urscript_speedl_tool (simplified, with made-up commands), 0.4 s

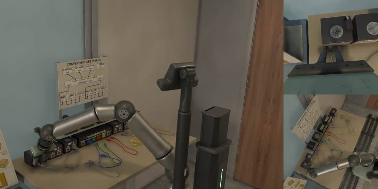R -490 771 1368, -38 86 32, 65 0 76, 26. Base. Camera 806, 1 28 96, 100 -4 0

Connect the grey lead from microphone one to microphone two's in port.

speedl(in_tool([-0.046, 0.057, -0.057, -0.21, 0.04, 0.31]), a=5)
rq_move(195)
set_base([0.000, 0.000, 0.000])
